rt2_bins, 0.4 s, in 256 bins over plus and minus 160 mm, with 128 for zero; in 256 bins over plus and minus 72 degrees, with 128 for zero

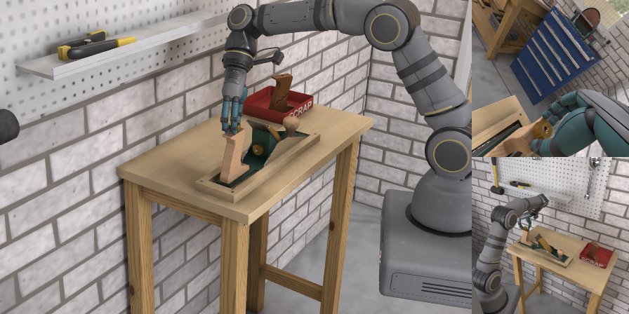R 503 -33 143, 0 0 -100, 9 100 0, 32, tips 13 17 105, 20 62 106, 5 62 106. Base. Camera 247 1173 669, 18 -88 -44, -98 -22 3

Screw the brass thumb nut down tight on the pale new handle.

0 128 128 128 128 128 142 155 128 128 128 128 128 128 128 128 128 128 128 128
